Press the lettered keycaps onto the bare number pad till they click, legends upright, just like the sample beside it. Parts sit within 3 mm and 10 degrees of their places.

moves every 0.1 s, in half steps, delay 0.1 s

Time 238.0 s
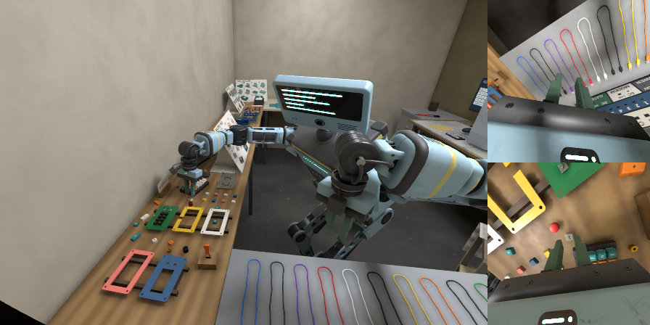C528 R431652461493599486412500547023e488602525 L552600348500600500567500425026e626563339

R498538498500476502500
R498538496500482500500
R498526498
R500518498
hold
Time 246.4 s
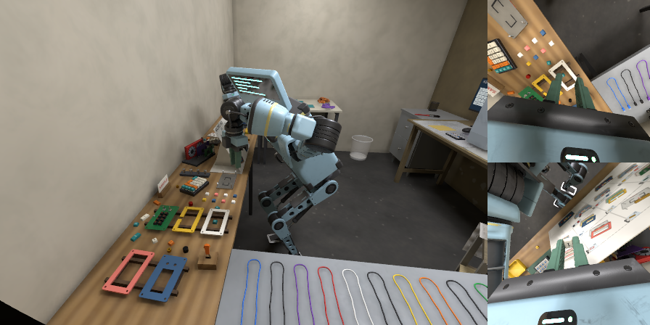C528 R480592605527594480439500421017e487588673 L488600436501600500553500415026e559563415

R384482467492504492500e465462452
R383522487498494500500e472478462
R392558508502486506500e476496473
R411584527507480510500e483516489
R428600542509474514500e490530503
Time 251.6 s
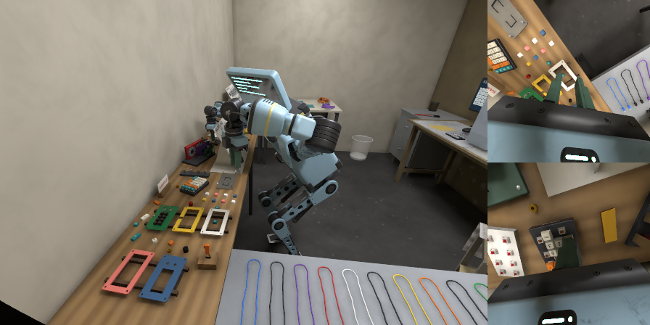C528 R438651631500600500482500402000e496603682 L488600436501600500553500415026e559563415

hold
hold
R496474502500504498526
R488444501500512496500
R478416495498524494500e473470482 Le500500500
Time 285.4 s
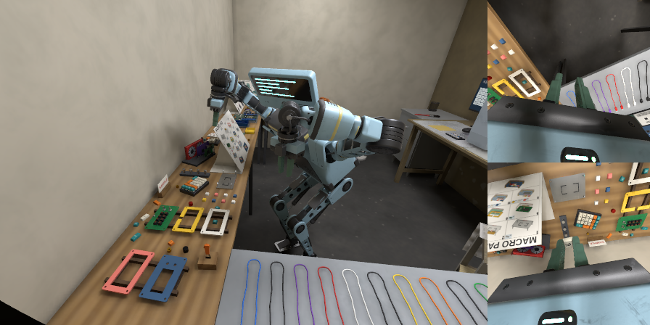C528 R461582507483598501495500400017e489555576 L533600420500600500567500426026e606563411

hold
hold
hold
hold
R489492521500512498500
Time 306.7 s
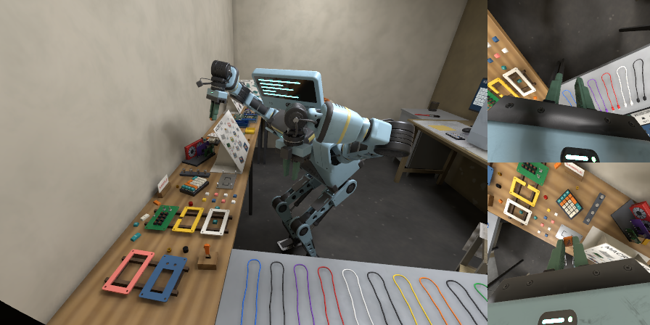C528 R460573501478596485444500583017e490557574 L536600415500600500567500426026e610563406

hold
hold
R489492523500496500500
R481484551502490500500
R473484584500486498500
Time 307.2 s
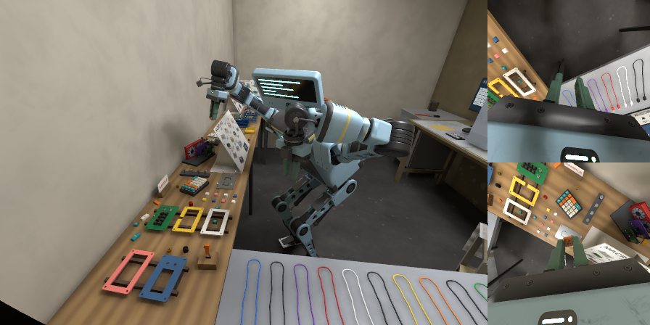C528 R459572503478596485443500582017e490557576 L537600415500600500567500426026e610563406

R470488606500482498500
R469496618502480498500
R473504620502480500500
R477512618500482500500
R479518619500482498500
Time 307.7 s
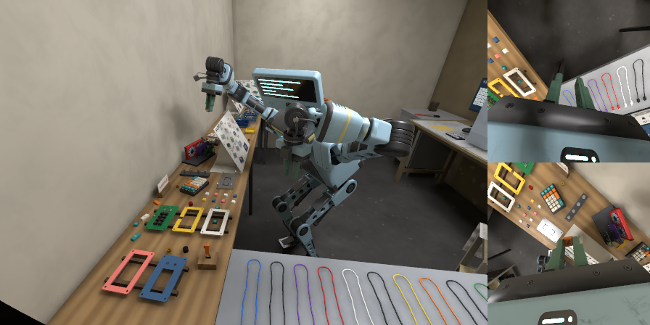C528 R451570532481597482430500572017e485561600 L537600415500600500567500426026e610563406

R479522619502480498500
R479526617502480500500e511534590
R481530615500482500500e517536589
R481532615500482500500
R481538613500482500500
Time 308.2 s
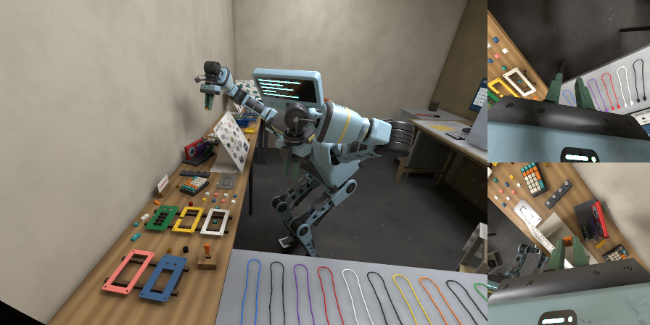C528 R445576564485596478418500558017e487572627 L537600415500600500567500426026e610563406

R479542613500482498500
R478546611502482498500
R478548609502482500500
R478554607500484500500
R478558605500484500500e533532548
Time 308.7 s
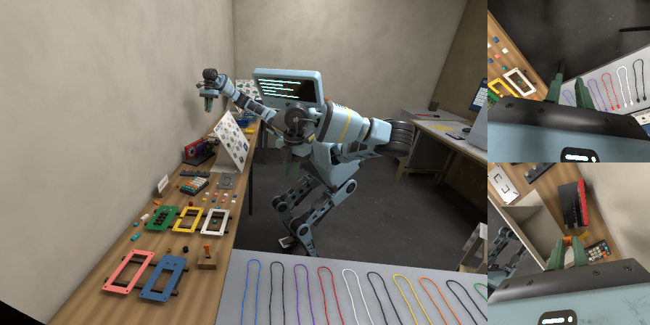C528 R439588596489597476409500542017e493584645 L537600415500600500567500426026e610563406

R476564600500484500500
R473570596500484500500
R471578590500484500500
R473584582500484502500
R474594570500486502500
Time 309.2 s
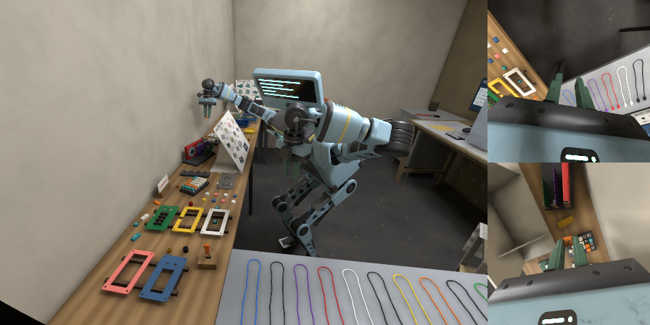C528 R432607623493596474404501528017e500593655 L537600415500600500567500426026e610563406

R473602560502488500500
R476610543502492500500
R482612529500494500500
R491594517
R496572506
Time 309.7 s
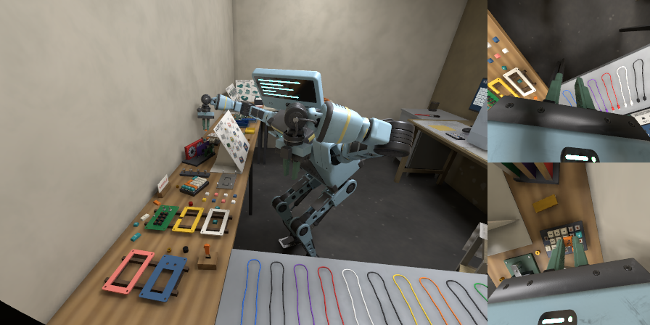C528 R425636637496596474402501518017e502601658 L537600415500600500567500426026e610563406

R500548502
R500528500
R500514500
R500506500
hold
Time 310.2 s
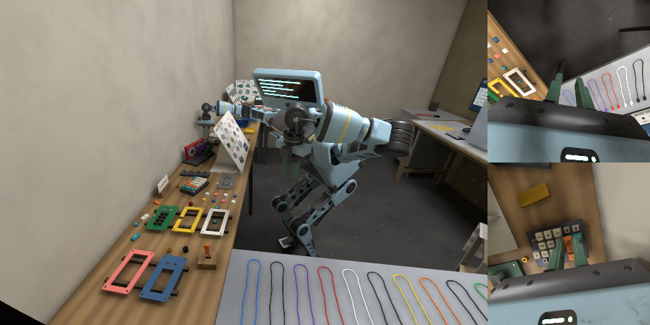C528 R424648638496596474402500518017e503605659 L537600415500600500567500426026e610563406

hold
hold
R500504498500498500500
R502508498
R502508500
R500506500
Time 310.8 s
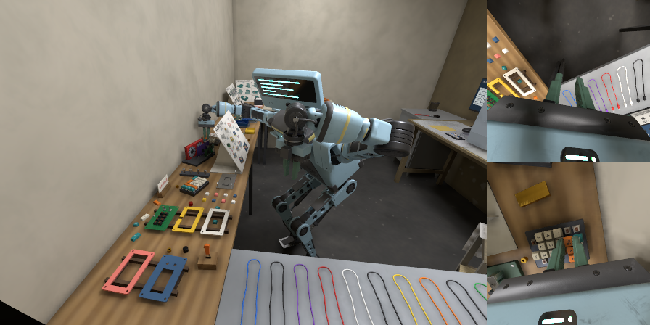C528 R425650638496596474401500517017e504605659 L537600415500600500567500426026e610563406

hold
R500502500
hold
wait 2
R500500500500500500510
R500500500500500500505
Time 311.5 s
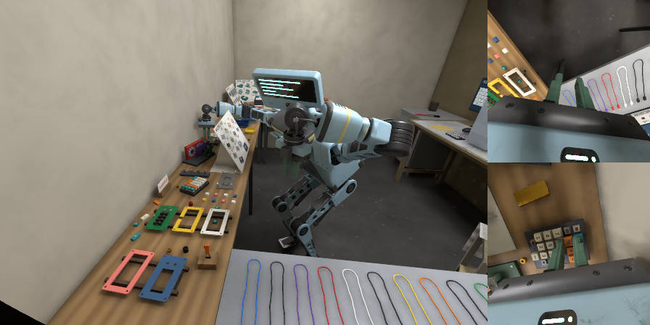C528 R425650638496596474401500517017e504605659 L537600415500600500567500426026e610563406

hold
hold
hold
hold
hold
hold
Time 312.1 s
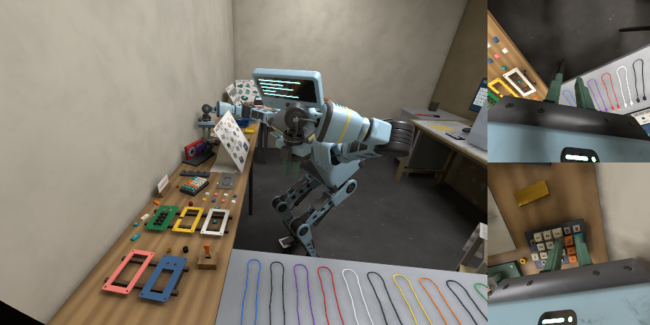C528 R425650638496596474401500517022e504605659 L537600415500600500567500426026e610563406

R500498498516500497500e492490494
R498496498544498493500
R498492498548498493500
R498496500526500497500
R500498502
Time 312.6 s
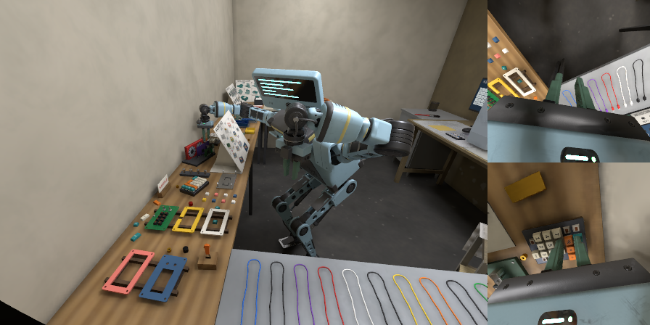C528 R425649638499600497401500516022e500603656 L537600415500600500567500426026e611563406

hold
hold
R500500498500500500478
hold
hold
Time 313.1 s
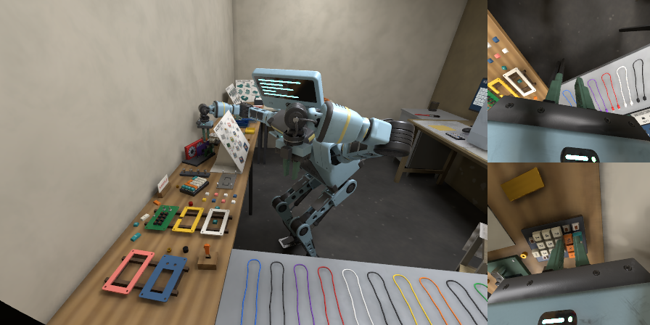C528 R425649638500600500401500517012e499603656 L537600415500600500567500426026e610563406

hold
R500508500
R500518500
R500522500
R502516500
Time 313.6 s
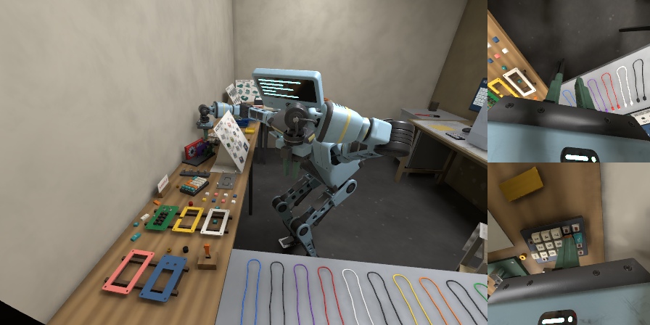C528 R424651638500600500401500517000e500603656 L537600415500600500567500426026e610563406

R502510500
R500498500
R500492500
hold
R502496500
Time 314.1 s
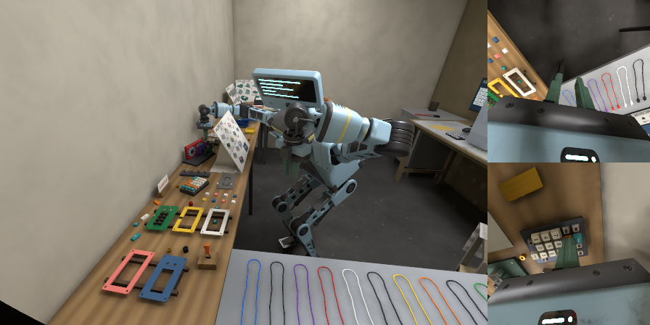C528 R424650638500600500401500517000e499603656 L536600415501600500567500426026e610563406

hold
hold
R502474508498500500526
R507444516494496500500
R513414519488490501500
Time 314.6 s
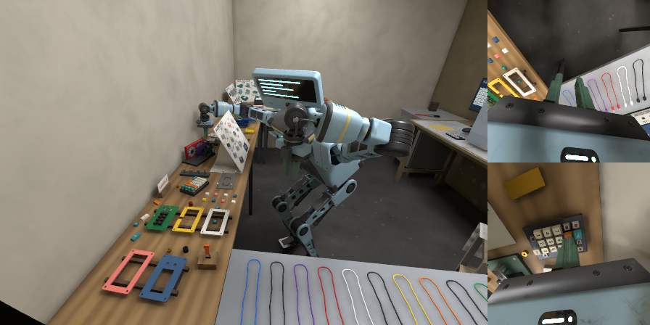C528 R425646639500600499401500516006e500603656 L536600415500600500567500426026e610563406

R517392513482484501500
R517384485482478501500
R515390453486476501500e489464483
R514404425492478500500
R515416409494480498500
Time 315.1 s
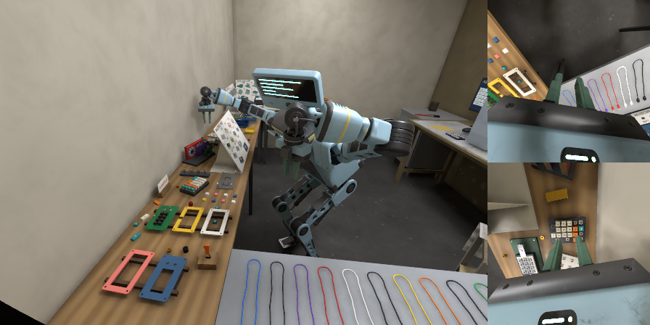C528 R430617634500599484400499498026e500596655 L537600415500600500567500426026e611563406

R516428399496480498500e480456467
R518438395498480498500e482448465
R522444389500482500500e480454461
R521452387500484500500e475462455
R523456384500484500500e475466451
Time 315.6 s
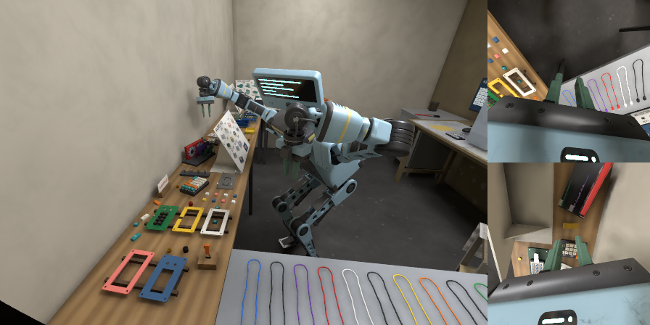C528 R435599605503599483402500480026e494584646 L537600415500600500567500426026e610563406

R525460384502484500500e475466445
R529466382502484500500e477466441
R531470380502486500500
R533472382502486502500
R535476382502486502500
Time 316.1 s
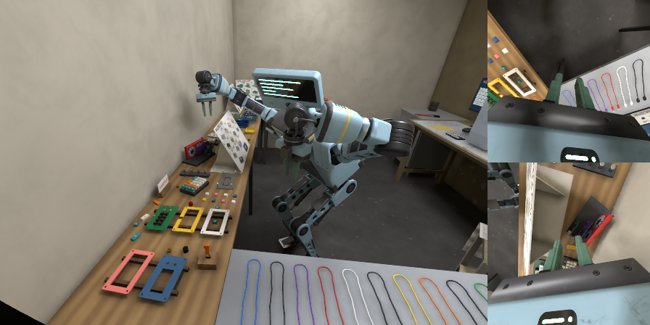C528 R443589573505599486406500466026e487574630 L537600415501600500567500426026e610563406

R539480382504488502500e488468425
R541482383504488502500e491466420
R545484383502486502500e495470418
R547488385502488502500
R552490387504488502500
